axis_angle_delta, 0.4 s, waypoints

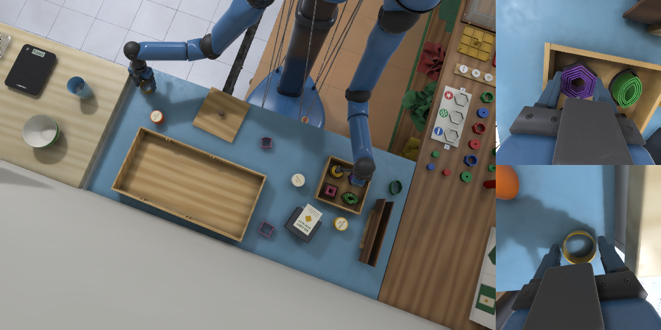R 285 -709 29, 26 -3 -97, -10 -100 0, 70. L 516 346 36, 4 25 -97, 99 -15 0, 58. Base. Camera 756 -116 1371, -15 -3 -99, -21 98 0

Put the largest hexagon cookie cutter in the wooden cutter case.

right position: 0.0 0.0 0.0; gripper: 3.0
left position: 0.0 0.0 0.0; rotation: -0.91 0.38 -0.15 0.1; gripper: 6.9
base: 0.0 0.0 0.0
